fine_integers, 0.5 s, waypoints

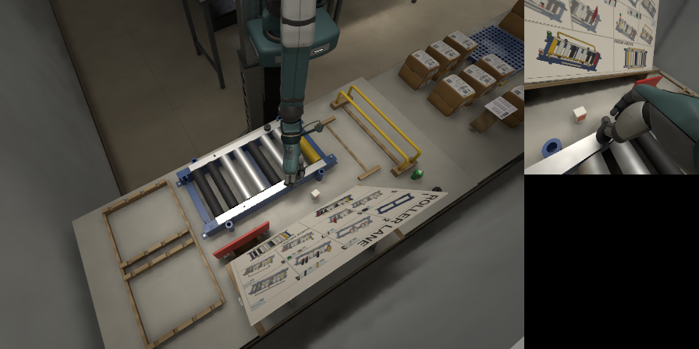R 534 -100 86, 24 29 -93, 74 -67 -2, 14, tips 24 45 116, 14 75 121, -1 74 122. Base. Camera 871 -324 902, -43 11 -90, 31 95 -3
53381,-9965,8630,-26801,-11830,-5085,1407,2412,4527,11570,1434,7498,12091,-138,7370,12190,0,0,0

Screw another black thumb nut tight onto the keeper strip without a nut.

52103,-8988,8423,-24444,-19332,170,6196,2363,-381,12350,1403,7541,12099,-128,7387,12183,-47,0,17
